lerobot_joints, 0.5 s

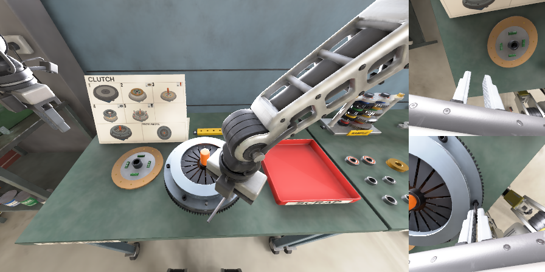R joints 129 13 -128 133 -74 46 140, 263 -60 139, -1 1 -100, -64 -77 0, 5. L joints 83 73 -68 95 -90 106 1, 419 419 232, -1 -1 -100, -34 -94 1, 24. Torso joints 464. Base. Head 0 45. Camera 121 0 490, 71 0 -71, 0 -100 0
{"right_j1.pos": 128.6, "right_j2.pos": 13.1, "right_j3.pos": -128.1, "right_j4.pos": 133.2, "right_j5.pos": -74.4, "right_j6.pos": 46.0, "right_j7.pos": 140.3, "right_grip.pos": 5, "left_j1.pos": 83.2, "left_j2.pos": 73.0, "left_j3.pos": -67.8, "left_j4.pos": 94.5, "left_j5.pos": -90.3, "left_j6.pos": 106.0, "left_j7.pos": 1.3, "left_grip.pos": 22, "t1.pos": 464.4, "forward.pos": 0.0, "left.pos": 0.0, "turn_left.pos": 0.0, "pan.pos": 0.1, "tilt.pos": 45.0}

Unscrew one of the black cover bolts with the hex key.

{"right_j1.pos": 128.1, "right_j2.pos": 12.7, "right_j3.pos": -128.4, "right_j4.pos": 133.0, "right_j5.pos": -74.5, "right_j6.pos": 45.7, "right_j7.pos": 141.3, "right_grip.pos": 0, "left_j1.pos": 83.2, "left_j2.pos": 73.0, "left_j3.pos": -67.8, "left_j4.pos": 94.5, "left_j5.pos": -90.3, "left_j6.pos": 106.0, "left_j7.pos": 1.2, "left_grip.pos": 22, "t1.pos": 464.4, "forward.pos": 0.0, "left.pos": 0.0, "turn_left.pos": 0.0, "pan.pos": 0.0, "tilt.pos": 45.0}
